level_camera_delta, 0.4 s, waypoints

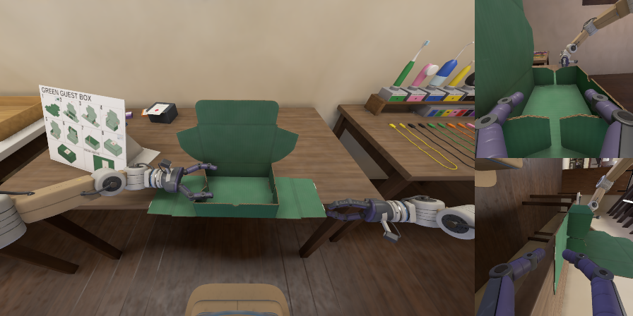R 305 478 250, -95 26 15, -25 -97 4, 24, tips 0 -21 146, 0 20 146. L -85 405 314, 100 5 -1, -1 0 -100, 90, tips 0 54 146, 0 -53 147. Base. Head 0 44. Camera 485, 0 70 72, 100 0 0

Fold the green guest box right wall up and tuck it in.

R444502502500501500487t500506500i500493500 L500512498500499498502t500502500i500500501 B500499500 E502498
